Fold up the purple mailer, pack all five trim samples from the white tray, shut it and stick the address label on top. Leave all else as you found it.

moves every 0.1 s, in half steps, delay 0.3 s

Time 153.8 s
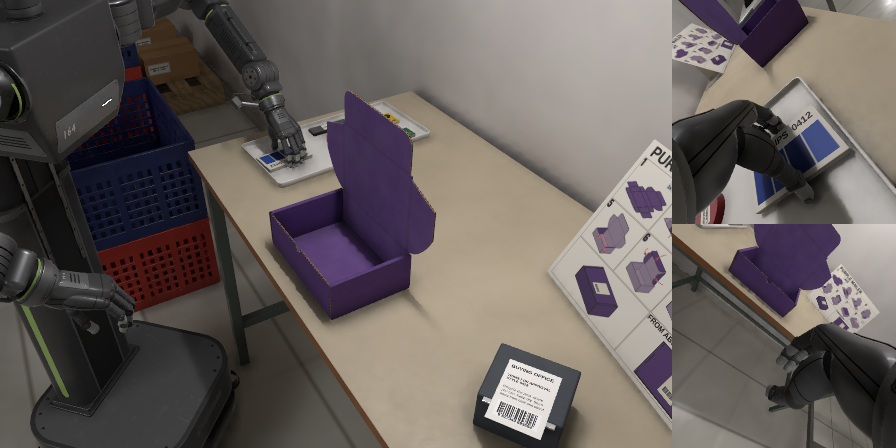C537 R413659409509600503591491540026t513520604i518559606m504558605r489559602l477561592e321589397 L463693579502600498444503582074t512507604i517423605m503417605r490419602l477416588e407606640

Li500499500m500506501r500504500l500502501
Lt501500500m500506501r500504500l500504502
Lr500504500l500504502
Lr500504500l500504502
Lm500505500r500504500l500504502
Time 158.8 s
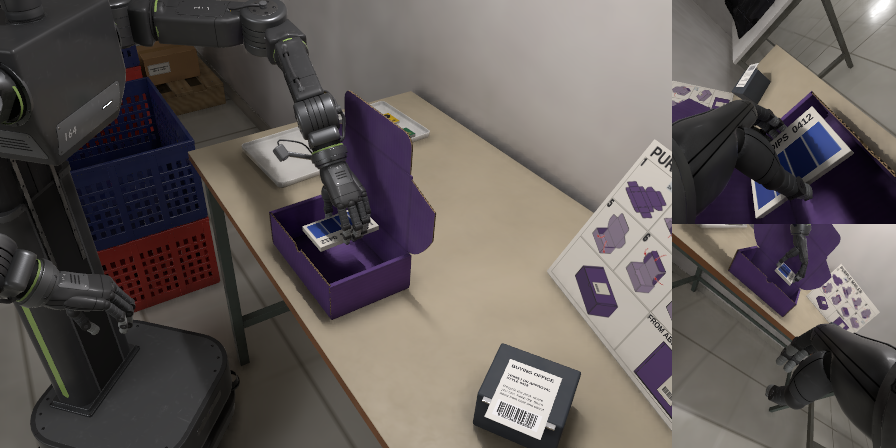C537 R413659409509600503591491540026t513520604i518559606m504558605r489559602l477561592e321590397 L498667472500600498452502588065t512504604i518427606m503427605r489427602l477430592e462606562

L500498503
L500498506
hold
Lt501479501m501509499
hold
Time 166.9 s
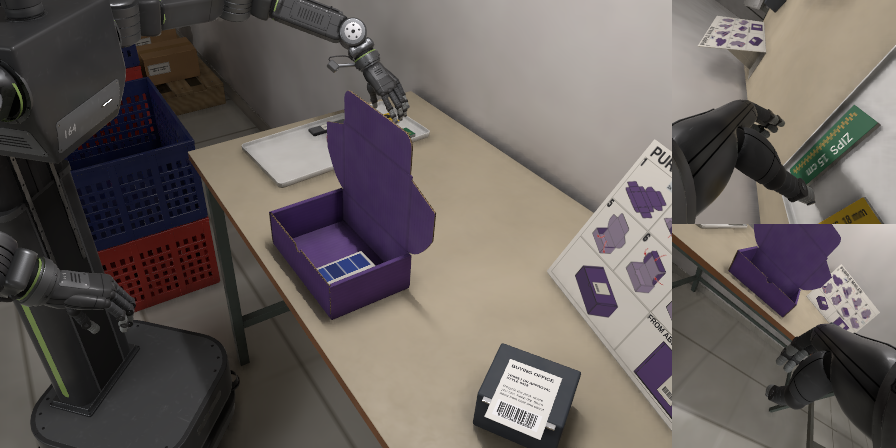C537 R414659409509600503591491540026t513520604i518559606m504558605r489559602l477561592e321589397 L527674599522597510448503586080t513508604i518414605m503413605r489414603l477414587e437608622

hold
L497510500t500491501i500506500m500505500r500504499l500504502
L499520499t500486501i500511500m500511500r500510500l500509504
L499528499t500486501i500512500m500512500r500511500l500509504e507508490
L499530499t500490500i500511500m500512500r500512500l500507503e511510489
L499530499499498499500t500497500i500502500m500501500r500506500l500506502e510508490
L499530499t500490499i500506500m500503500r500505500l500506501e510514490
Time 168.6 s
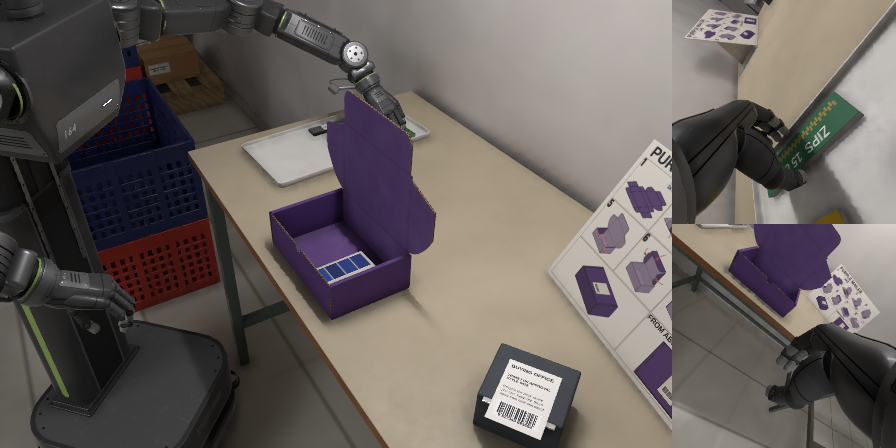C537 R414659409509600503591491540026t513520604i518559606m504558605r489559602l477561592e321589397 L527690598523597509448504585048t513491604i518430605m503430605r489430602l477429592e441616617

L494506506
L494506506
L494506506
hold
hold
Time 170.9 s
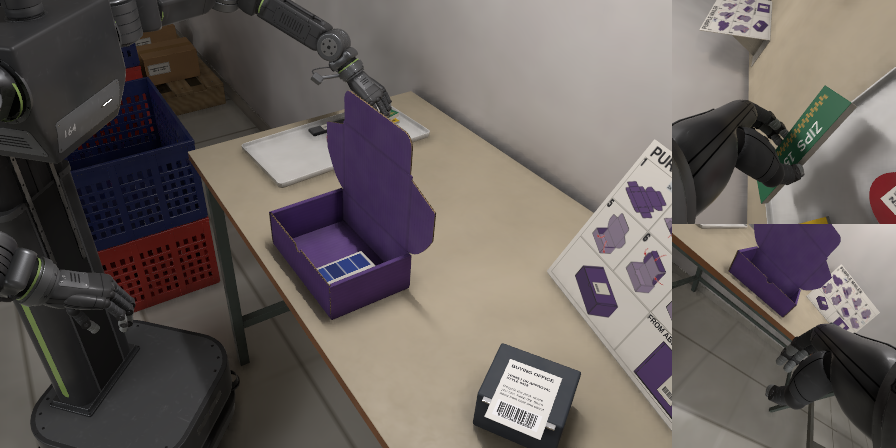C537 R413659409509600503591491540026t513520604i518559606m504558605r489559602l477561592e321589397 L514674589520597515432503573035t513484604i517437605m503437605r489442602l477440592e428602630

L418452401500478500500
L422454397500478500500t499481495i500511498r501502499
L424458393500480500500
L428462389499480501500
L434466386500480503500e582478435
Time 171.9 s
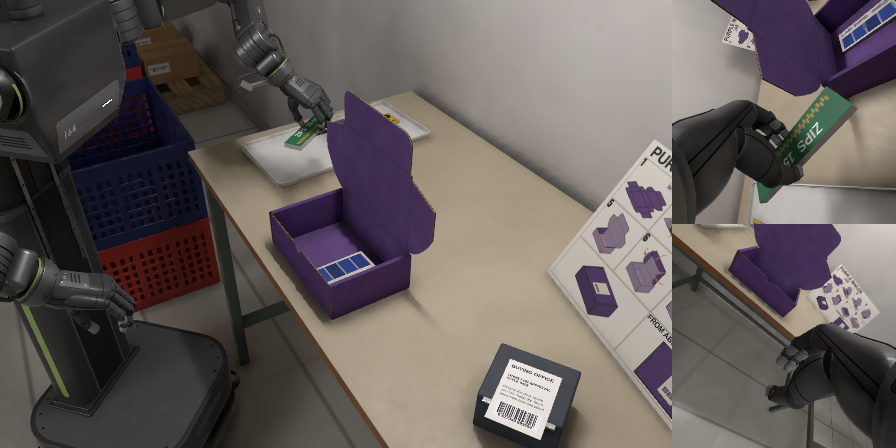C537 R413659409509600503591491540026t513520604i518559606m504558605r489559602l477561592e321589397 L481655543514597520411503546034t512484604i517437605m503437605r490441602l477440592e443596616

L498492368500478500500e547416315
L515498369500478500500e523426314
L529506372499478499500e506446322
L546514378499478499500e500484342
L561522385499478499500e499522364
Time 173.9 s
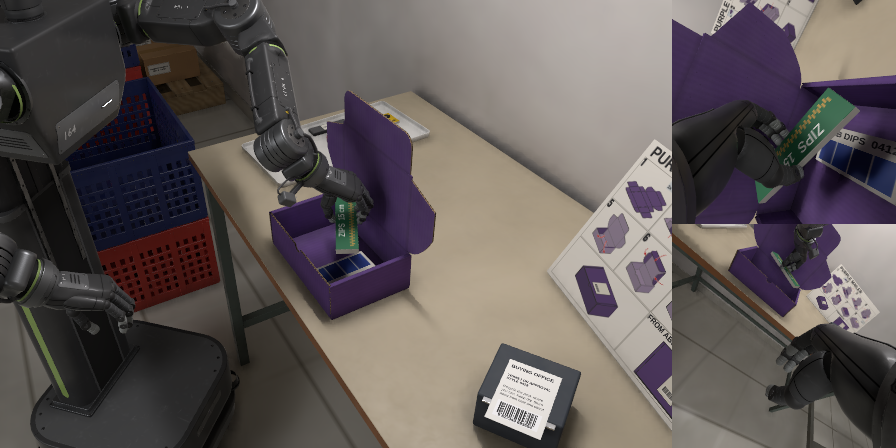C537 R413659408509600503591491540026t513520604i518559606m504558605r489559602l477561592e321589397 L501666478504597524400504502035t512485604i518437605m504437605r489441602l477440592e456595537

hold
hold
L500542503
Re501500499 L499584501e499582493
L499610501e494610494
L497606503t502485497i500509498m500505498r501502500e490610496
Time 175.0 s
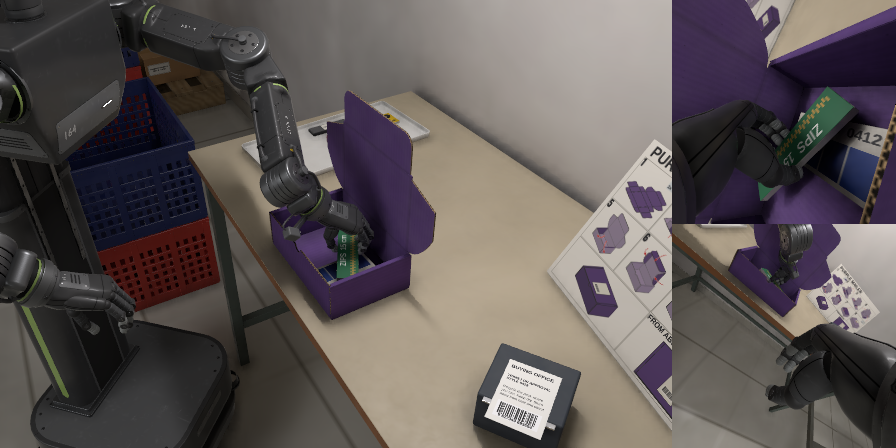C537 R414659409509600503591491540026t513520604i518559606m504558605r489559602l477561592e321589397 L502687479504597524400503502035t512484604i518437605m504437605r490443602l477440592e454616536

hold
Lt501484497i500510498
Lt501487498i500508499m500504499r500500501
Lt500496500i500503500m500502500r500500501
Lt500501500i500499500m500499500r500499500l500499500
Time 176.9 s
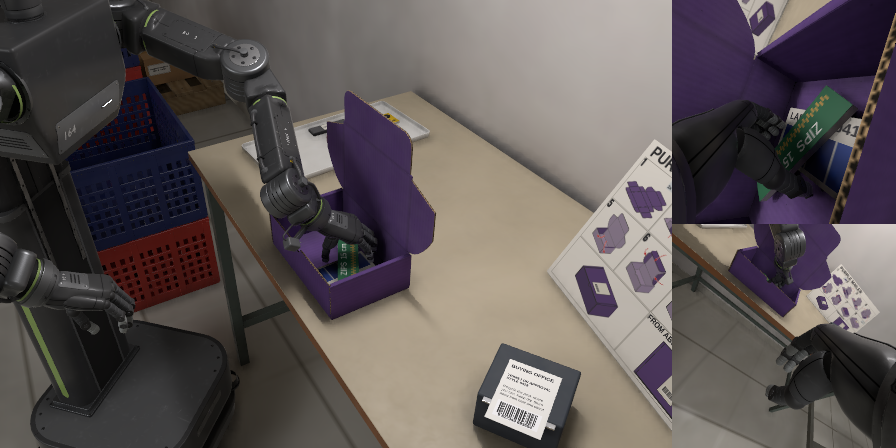C537 R413659409509600503591491540026t513520604i518559606m504558605r489559602l477561592e321589397 L502690479504597524400504502072t513503605i518418606m503419606r490418602l477418589e454618536

L499444501e510458507
L497406503500502500500e517420509
L486384505501510499500e520382514
L470382512504518499500e515378524
L449388525509526497500e508372537
L436392540509530497500e502374551
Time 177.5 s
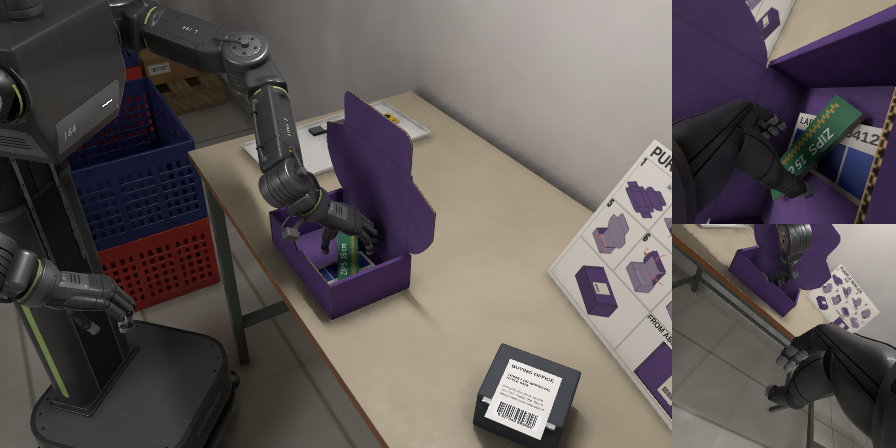C537 R414659409509600503591491540026t513520604i518559606m504558605r489559602l477561592e321589397 L501680479505597524400504503071t513503605i517419606m503419606r490418602l477418589e457607538

L431398556509530497500e498384566
L434404570507530499500e489386575
L444410585507528499500e476382582
L453418598508528500500e470392596
L464426610508526500500e469416614
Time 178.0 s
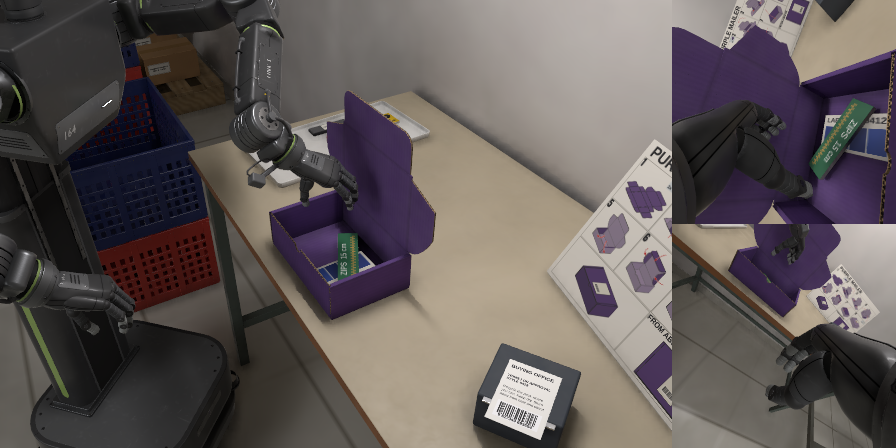C537 R413659408509600503591491540026t513520604i518559606m504558605r489559602l477561592e321589397 L490656485513596526403507524071t513503605i517419606m503419606r490418602l477418589e457580551

L476434618508526500500e468442631
L488444626507524499500e465462642
L498454630507524499500e458480649
L506464630507522499500e455510658
L512472630507522499500e455552666
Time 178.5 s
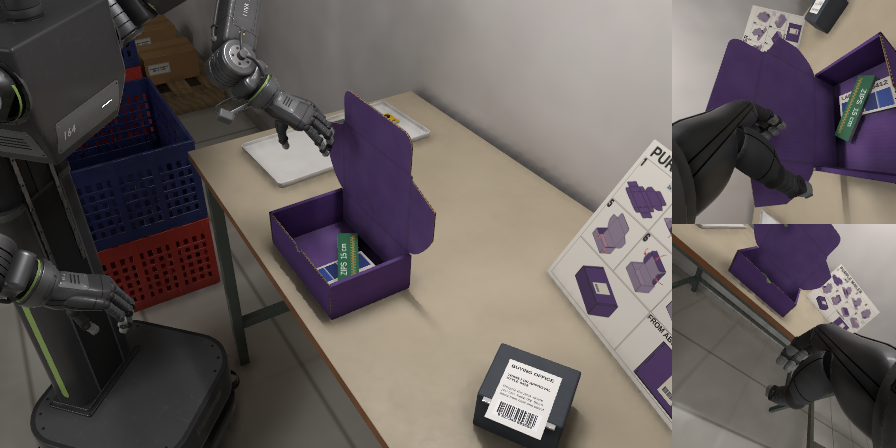C537 R413659409509600503591491540026t513520604i518559606m504558605r489559602l477561592e321589397 L482640507521594527410507544071t513503605i517419606m503419606r490418602l477418589e451562576

L519480632504520499500e449588669
L526486633504520499500e438610663
L533494635504518499500e429614639
L536498632506516497500e420608616
L540504631506516497500
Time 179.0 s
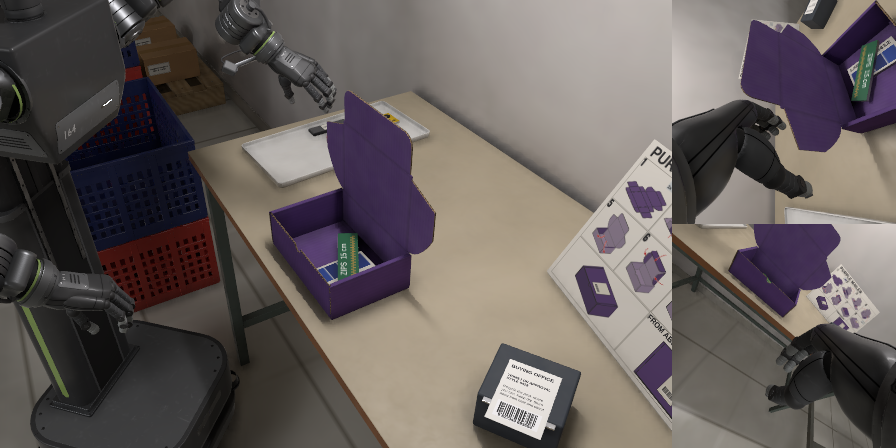C537 R413659409509600503591491540026t513520604i518559606m504558605r489559602l477561592e321589397 L485633535527593527419506559071t513503605i517419606m503419606r490418602l477418589e440574613

L542510629506516497500
L545516627506516497500
L548522624504514496500
L550526621503514497500
L550530618503514497500
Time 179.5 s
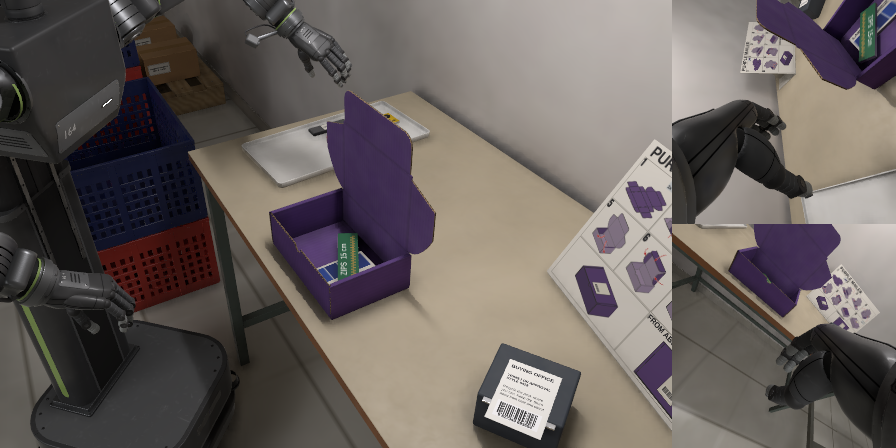C537 R413659409509600503591491540026t513520604i518559606m504558605r489559602l477561592e321589397 L494633563531591526428505569071t513503605i517419606m503419606r490418602l477418589e422594633

L550534618504514499500
L551540615506512497500
L553548613504512496500
L554554607504512496500
L554564604504512496500
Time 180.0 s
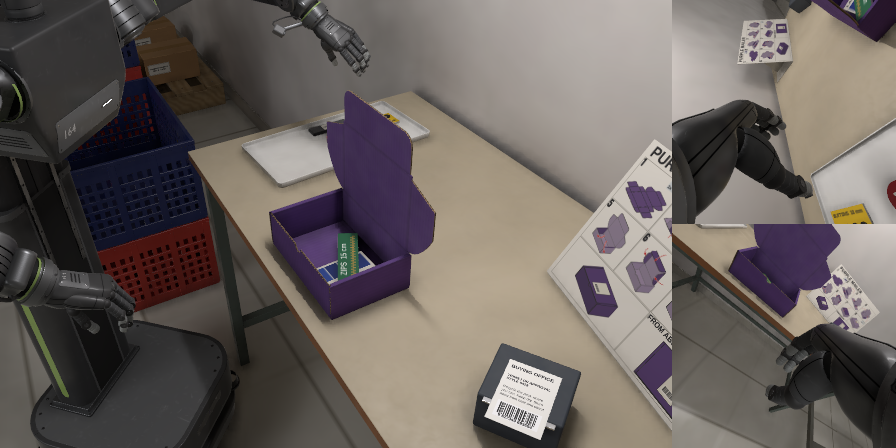C537 R414659409509600503591491540026t513520604i518559606m504558605r489559602l477561592e321589397 L506640590535591524436505577071t513503605i517419606m503419606r490418602l477418589e414601637

L551570598504512496500
L548582590504512499500
L543592578503512497500
L536606560504512496500
L525610543504510496500
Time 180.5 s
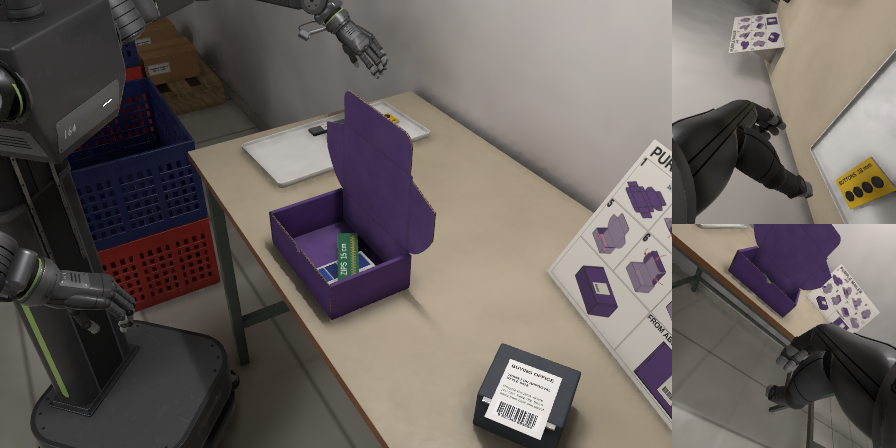C537 R414659409509600503591491540026t513520604i518559606m504558605r489559602l477561592e321589397 L518653612539589522444504582071t513503605i517419606m503419606r490418602l477418589e419601635

L512582521
L504544507
hold
hold
hold
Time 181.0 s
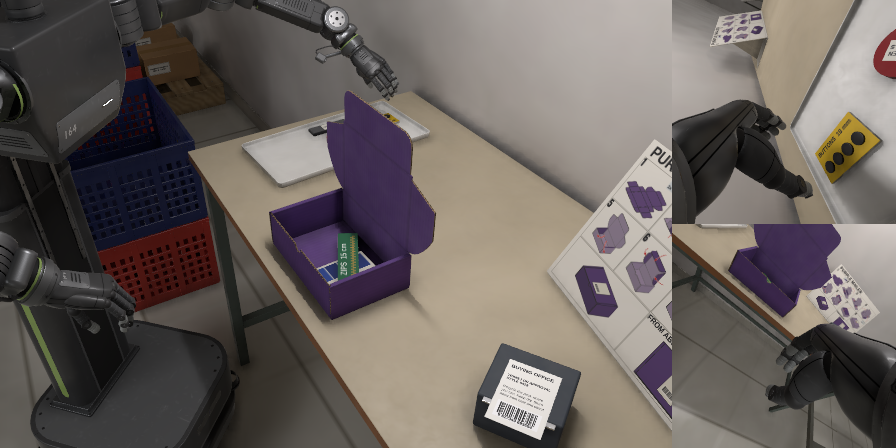C537 R414659409509600503591491540026t513520604i518559606m504558605r489559602l477561592e321589397 L524674624542588521450503586071t513503605i517419606m503419606r490418602l477418589e429605629

hold
hold
L497498497
L496496496
hold
hold
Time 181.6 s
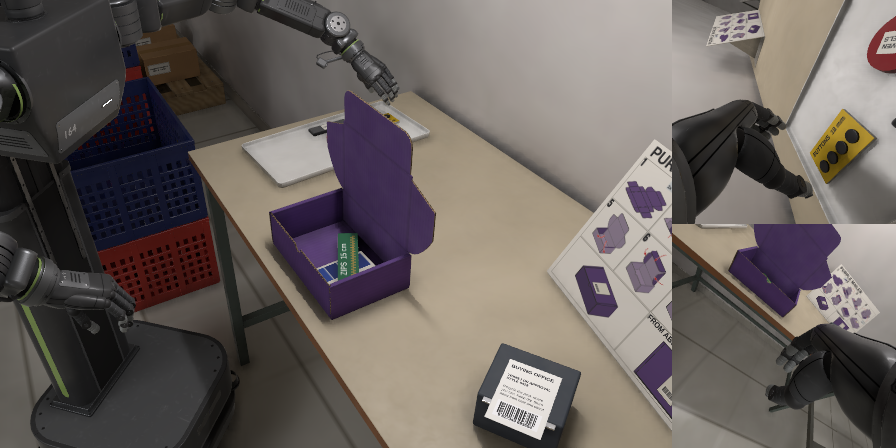C537 R414659409509600503591491540026t513520604i518559606m504558605r489559602l477561592e321589397 L524675623542588521450503586071t513503605i517419606m503419606r490418602l477418589e429605629

hold
L497538500e509526492
L497574500e513552485
L496592501e516562479
L496580501e514558480
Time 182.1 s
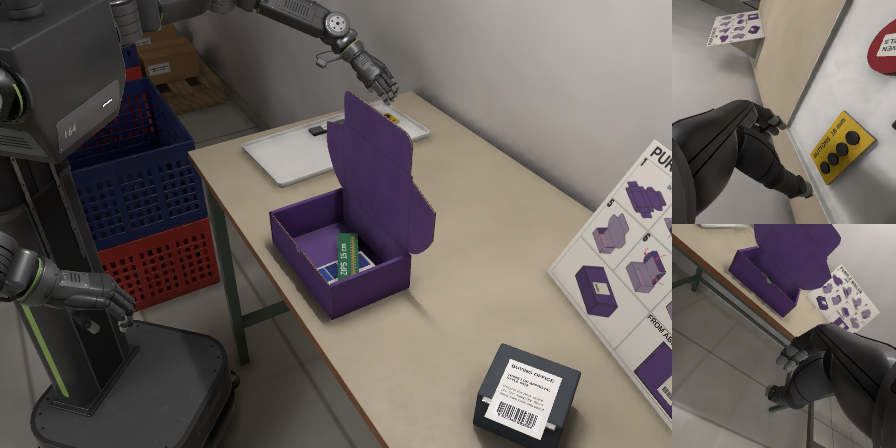C537 R414659409509600503591491540026t513520604i518559606m504558605r489559602l477561592e321589397 L524675623542588521450503586071t513503605i517419606m503419606r490418602l477418589e429606629

L497558500e509544483
L496540499
L496522499
L497510500
Li501500500
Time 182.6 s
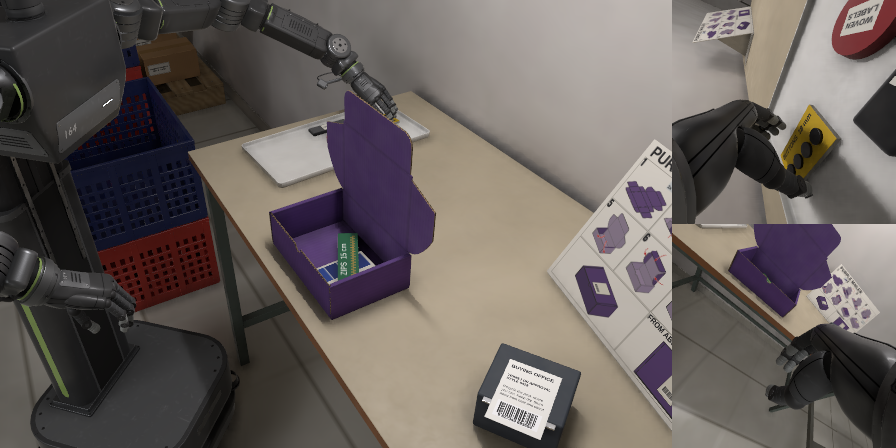C537 R414659409509600503591491540026t513520604i518559606m504558605r489559602l477561592e321589397 L524691623542588521450503586071t513503605i517419606m503419606r490418602l477418589e432617625

Lt501494501i501502501m500501500
Lt502489501i501505501m500502500
Lt502488501i501506501m500503500r500505500l500504502
Lt502489501
L499498499t503491501i501507501m500503500r500505500l500505502
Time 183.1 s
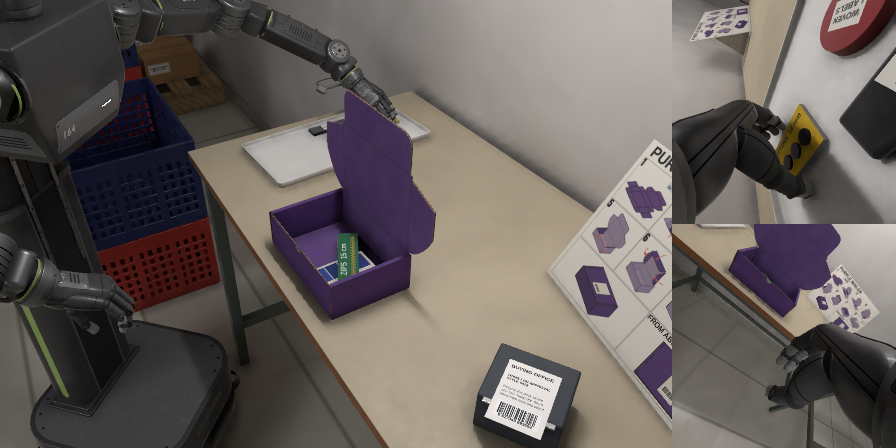C537 R413659409509600503591491540026t513520604i518559606m504558605r489559602l477561592e321589397 L523693623542588522450503586069t511501605i517419606m503419606r490418602l477418589e432618625

L497460497t503492500i501507500r500503500
L490416490
L472390471t501496499i500503499m500502499r500503500l500502501
L450394445500502500500t500495499i500504500m500505500r500505500l500505501
L444422437t500502499i500501499l500506501
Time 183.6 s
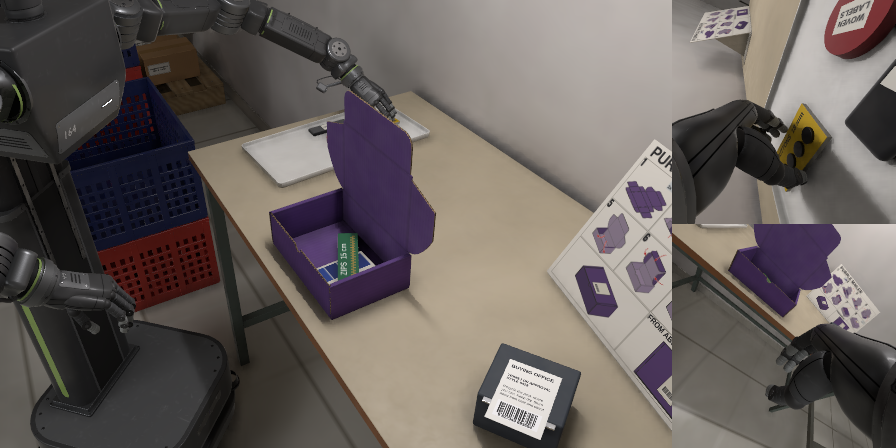C537 R414659409508600503591491540026t513520604i518559606m504558605r489559602l477561592e321589397 L524687622542588522450503586051t513489605i517427606m503423606r490424602l477423591e430614627

L463458456t500498499i500504499m500505500r500505500
Lt500497500i500503500m500505500r500505500l499503500
Lt500497500i500505500m500505500r500505500l499503500
Lt500497500i500505500m500505500r500505500
Lt500497500i500505500m500505500r500505500l500503500
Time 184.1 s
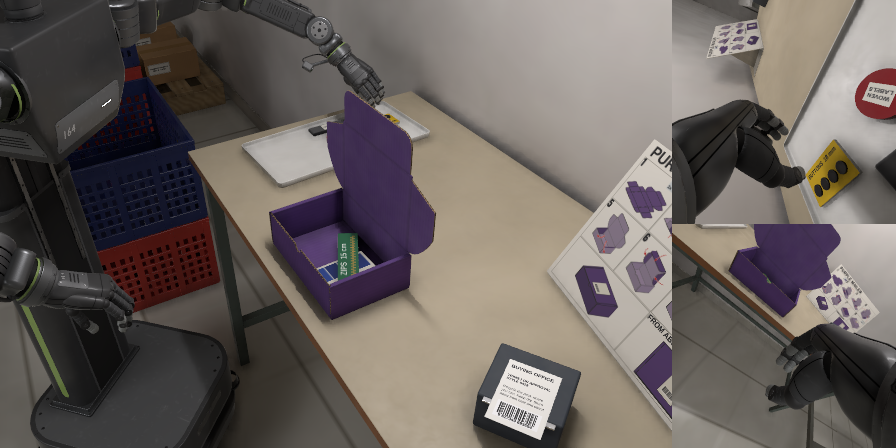C537 R413659409509600503591491540026t513520604i518559606m504558605r489559602l477561592e321589397 L515672613542588522450502587042t513486604i517431605m503429605r490431602l477430592e420606635

Li500505500m500505500r500505500l500503500
Lt500497500i500505500m500505500r500505500l500503500
Lt500497500i500505500m500505500r500505500l500503500
Lt500497500i500505500m500505500r500505500l500503500
Lt500497500i500505500m500505500r500505500l500503500
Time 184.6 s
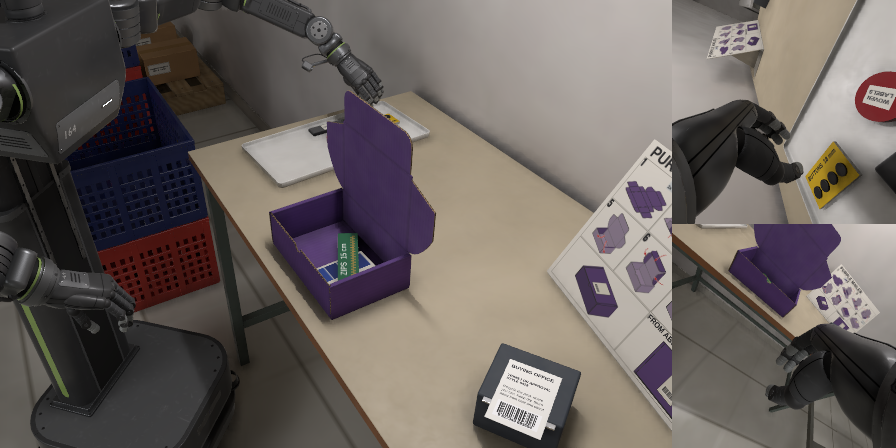C537 R413659409509600503591491540026t513520604i518559606m504558605r489559602l477561592e321589397 L515672613542588521450503587031t513481604i517439605m504437605r490439602l477435592e420606635

Lt500496500i500505500m500505500r500505500l500504500
Lt500496500i500505500m500505500r500505500
Lt500496500i500505500m500505500r500505500l500504500
Lt500496500i500505500m500505500r500505500l500505500
Lt499496500i500505500m500505500r500505500l500505500
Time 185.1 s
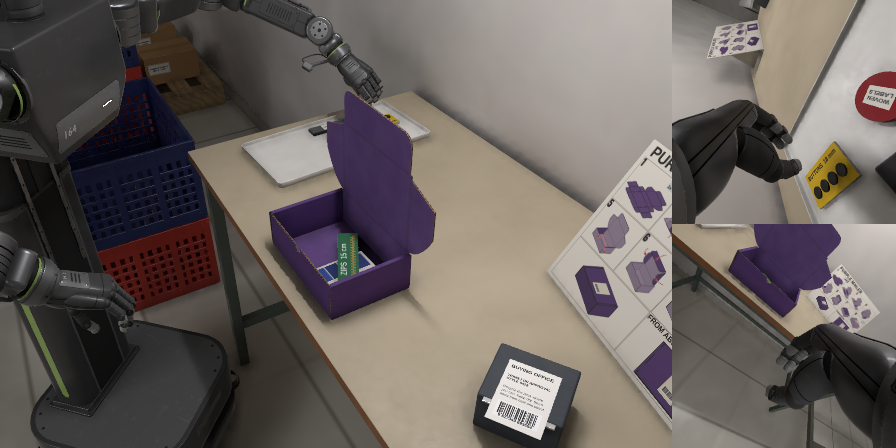C537 R414659409509600503591491540026t513520604i518559606m504558605r489559602l477561592e321589397 L515672613542588521450503587018t513477604i517446605m504445605r490446602l477440592e420606635

Lt499496500i500505500m500505500r500505500l500506500
Lt500496500i500505500m500505500r500505500l500506499
Lt500495500i500506500m500505500r500505500l500506500
Lt500495500m500506500r500504500l500506500
L500502503t500505500i500492500m500493500r500493500l500496500
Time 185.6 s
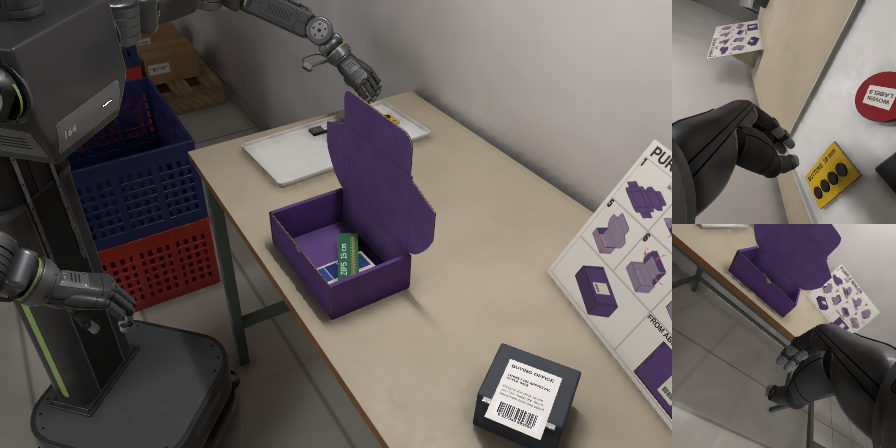C537 R414659409509600503591491540026t513520604i518559606m504558605r489559602l477561592e321589397 L516672613542588521450503587005t512471605i517453606m504452606r490454602l477447592e420606635

L506506506t500512500i500486500m500489499r500488500l499490500
L510512510500500503500t500517500i500482500m500484500r500482500l500487500
L513516513499500504500t500519500i500480499m500484500r500483500l500484500
L512520516t500519500i500480500m500483501r500481500l500482499
L512522516499498504500t500517500i500482500m500481500r500485501l500484498
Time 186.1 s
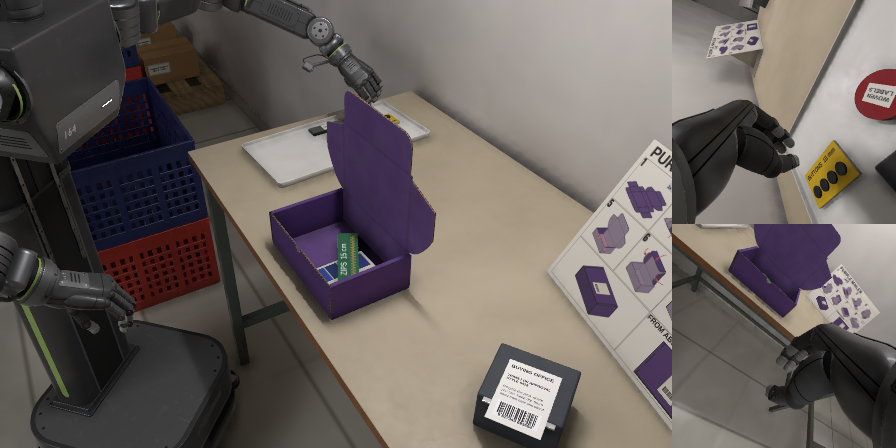C537 R413659409509600503591491540026t513520604i518559606m504558605r489559602l477561592e321589397 L516674614542588521450502587020t513478605i517445606m504445605r490445602l476442592e421606634

L514520517499498504500r500486500l501491498
L515522516499498504500i500495499
L517522517499500504500l501499500
L517522517499500504500
L515520516499500504500
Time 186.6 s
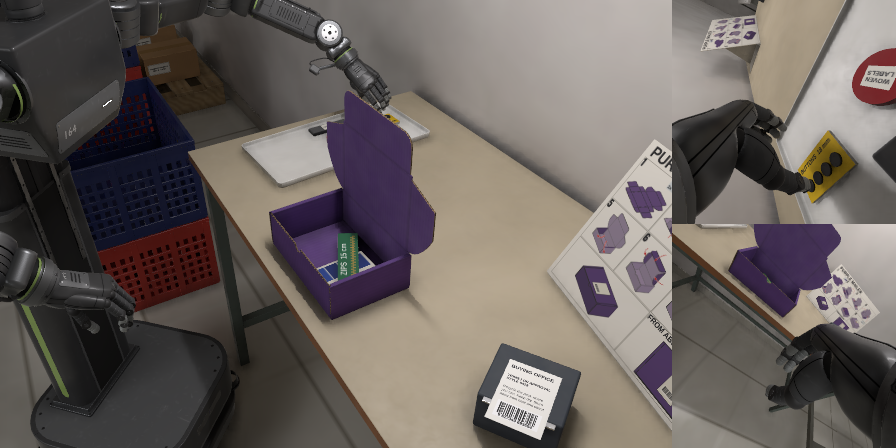C537 R414659409509600503591491540026t513520604i518559606m504558605r489559602l477561592e321589397 L520678617538590520450502586065t512500605i517422606m503422606r490422603l477423590e426609631

L512520516l499498499
L511518514500498503500
L511516511
L508518509500500503500
L504528504l501501501
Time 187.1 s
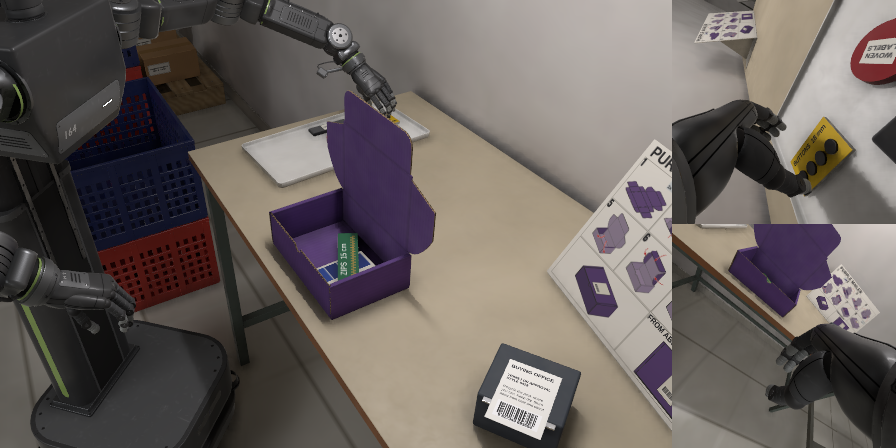C537 R414659409509600503591491540026t513520604i518559606m504558605r489559602l477561592e321589397 L523683621535592519450501586066t512500605i517421605m503422605r490421602l477421590e431613626

L500532503
L499534501l500501500
L499526501l500499500
L499520499
L497514500l500500501e500518494
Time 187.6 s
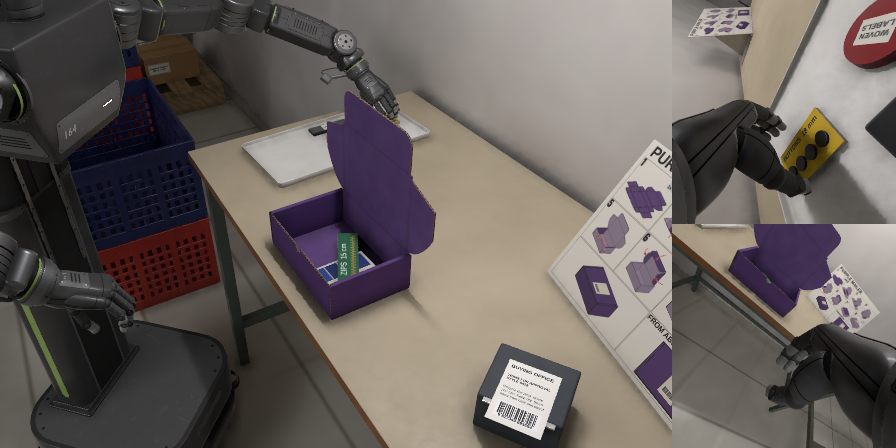C537 R414659409509600503591491540026t513520604i518559606m504558605r489559602l477561592e321589397 L525690622534592519450501586066t512500605i517421605m503422605r490421602l477421590e434617623

Ll499500500
Ll499500500
Ll500498499
Li501500501l500498499
L500500500500500500500
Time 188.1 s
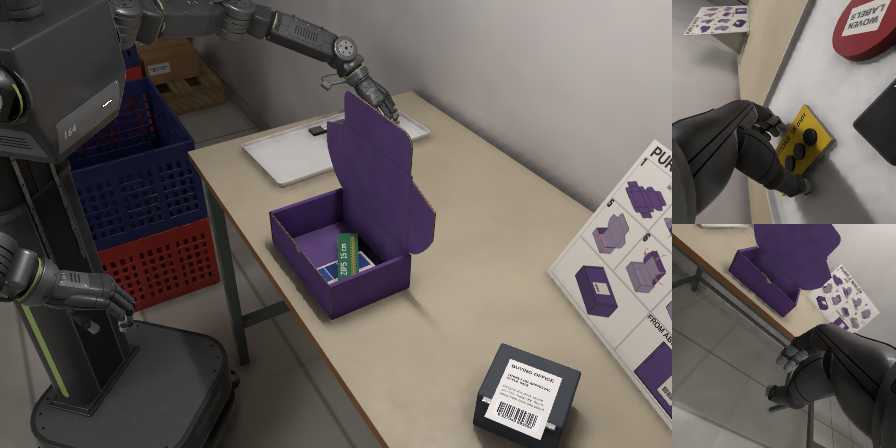C537 R413659409509600503591491540026t513520604i518559606m504558605r489559602l477561592e321589397 L524692622534592519450501586066t512500605i517421605m503422605r490421602l477422591e435620622

Li502500501
hold
Lt500497500i501503500m500505500r500504500l499505501
hold
Lt500497500m500505500r500504500l500505501
Lt500497500i500504500m500505500r500504500l500502499
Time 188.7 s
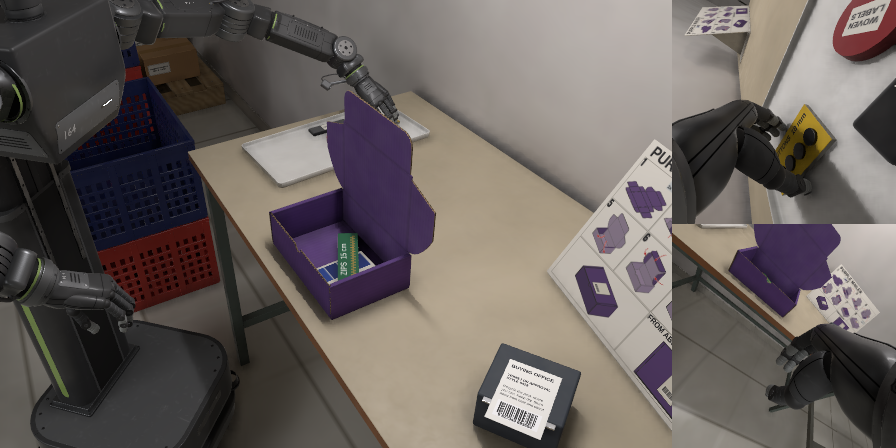C537 R413659409509600503591491540026t513520604i518559606m504558605r489559602l477561592e321589397 L525692622534592519450501586065t512500605i517421606m503422605r490421602l477423591e435620622

Lt500497500m500505500r500504500
Lt500497500i500504500m500505500r500505500
Lt500497500i501505500m500505500r500505500l499502499
Lt500497500m500505500r500505500l499505500
Lt500501500i501505500m500501500r500505500l500506500
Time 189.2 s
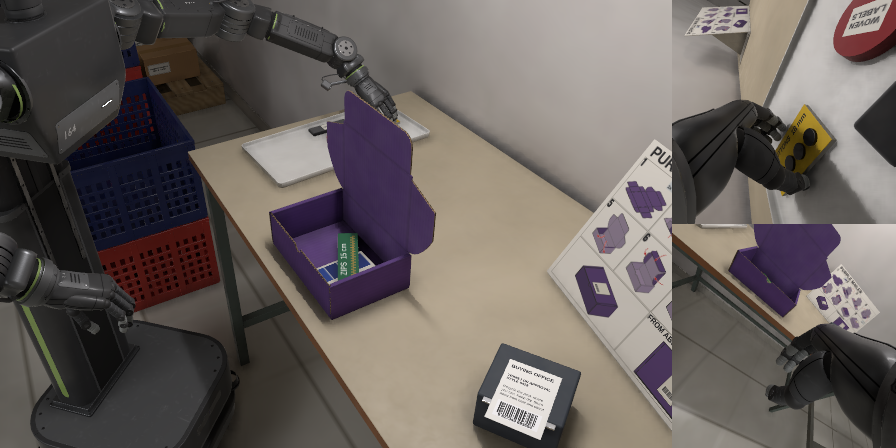C537 R413659409509600503591491540026t513520604i518559606m504558605r489559602l477561592e321589397 L525692622534592519450501586056t512495605i517423605m504430605r490428602l477430592e435620622

Li501506500m500499500r500505500l500506500
L497502503r500505500l500505500
Li500506501r500505500l500505500
Lt500501500i500506501r500505500l500505500
Li500506500r500505500l500505500
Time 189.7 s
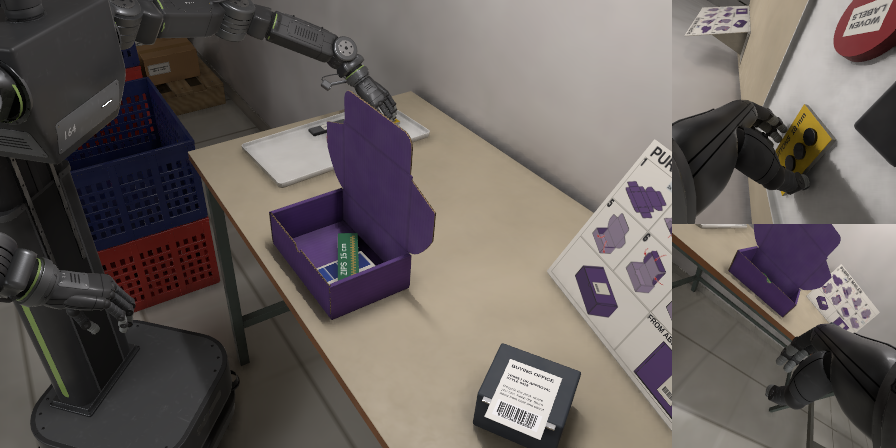C537 R413659409509600503591491540026t513520604i518559606m504558605r489559602l477561592e321589397 L525692622534592519450501586054t513496605i517427605m503432606r490436602l477438592e435620622

Li501504500r500506500l500505500
Lt500501500i501504500r500506500l500505500
Li501505500r500506500l500505500
Lr500506500l500505500
Lr500506500l500505500
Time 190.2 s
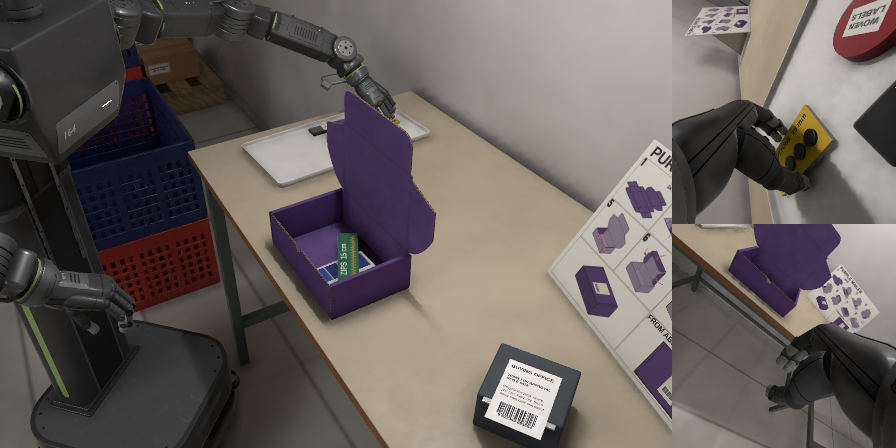C537 R413659409509600503591491540026t513520604i518559606m504558605r489559602l477561592e321589397 L525692622535592518450502586054t512497605i517429605m503431606r490444602l477445592e435620622

Lt500501500r500506500l500505500
Li501505500r500506500l500505500
Lr500506500l500505500
Lr500505500
Lt500501500
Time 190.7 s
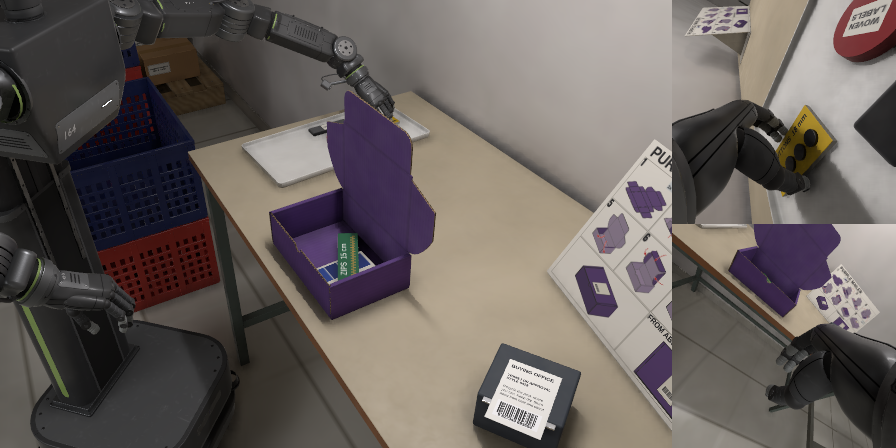C537 R413659409509600503591491540026t513520604i518559606m504558605r489559602l477561592e321589397 L525692622535592518450502586054t512497605i517430605m503431606r490453603l477453592e435620622

Li501505500
Lt500499500i501501500m500501500r499494500l499495501
Lt500493500i501504500m500503499r500479499l500478500
Lt501486500i500507500m500504499l500479500
Lt501483499i500510499m500505499r500486500l501486499
Lt501484499i500513499m500506500r500496500
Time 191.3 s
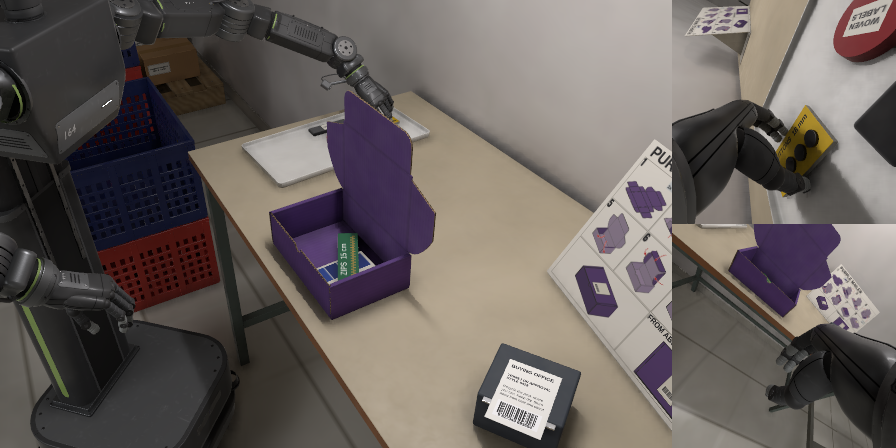C537 R413659409509600503591491540026t513520604i518559606m504558605r489559602l477561592e321589397 L525692622535592518450502586054t512498605i517430605m503432606r489455603l476454592e435620622

Li500514498m500508499r500502500l500502500
Ll500503500
Lt501484499
hold
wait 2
L499500501
